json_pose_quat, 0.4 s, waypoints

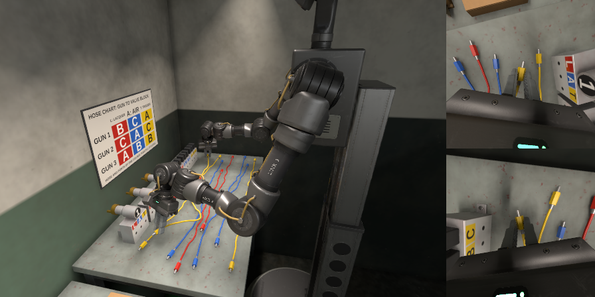R 604 -389 892, 13 -29 -95, -91 -42 0, 15. L 529 319 927, 12 29 -95, 92 -39 0, 15. Base. Camera 118 874 1512, 27 -88 -39, -96 -28 -2
{"right": {"position": [0.604, -0.389, 0.892], "rotation": [0.086, 0.830, -0.534, 0.134], "gripper": 0.015}, "left": {"position": [0.529, 0.319, 0.927], "rotation": [0.086, -0.824, -0.545, -0.132], "gripper": 0.015}, "base": [0.000, 0.000, 0.000]}

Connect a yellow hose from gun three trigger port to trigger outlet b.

{"right": {"position": [0.611, -0.356, 0.926], "rotation": [0.048, 0.939, -0.305, 0.150], "gripper": 0.000}, "left": {"position": [0.558, 0.172, 0.928], "rotation": [0.053, -0.928, -0.338, -0.145], "gripper": 0.000}}
